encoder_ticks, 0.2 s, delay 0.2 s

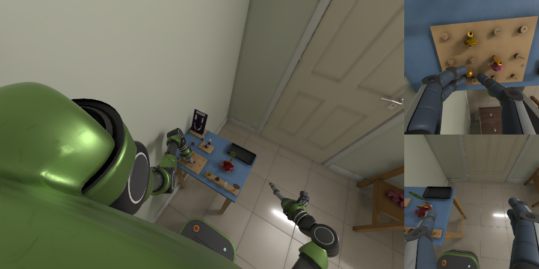R joints 16 -23 120 58 -78 44, 465 -189 275, 76 11 -64, 14 -99 0, 126, tips 0 -75 146, 12 74 147, -12 74 147. L joints 32 12 58 29 -98 45, 428 374 37, 0 0 -100, -17 -98 0, 17, tips 0 18 145, 12 -16 147, -12 -16 147. Torso joints 810. Base. Head 32 56. Camera 93 39 1024, 47 30 -83, 54 -84 0
2226,1788,3418,2703,1161,2551,126,0,-75,146,12,74,147,-12,74,147,2410,2183,2711,2378,931,2561,17,0,18,145,12,-16,147,-12,-16,147,810,0,0,2048,2418,2681

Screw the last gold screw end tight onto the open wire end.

2226,1787,3418,2703,1162,2551,126,0,-75,146,12,74,147,-12,74,147,2410,2196,2668,2376,958,2546,18,0,18,145,12,-16,146,-12,-17,146,810,0,0,2048,2417,2681
